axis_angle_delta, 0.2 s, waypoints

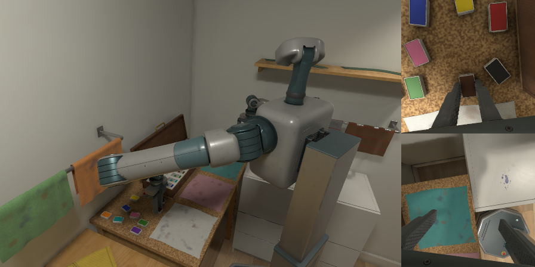R 484 -358 215, 0 0 -100, -99 -14 0, 128. L 486 328 19, 0 0 -100, 42 -91 0, 29. Base. Camera -319 782 910, 66 -60 -44, -65 -75 4

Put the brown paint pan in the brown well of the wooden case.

right position: 0.0 0.0 0.0
left position: 0.0 0.0 0.6; rotation: -0.30 -0.41 -0.86 0.1; gripper: 2.7
base: 0.0 0.0 0.0
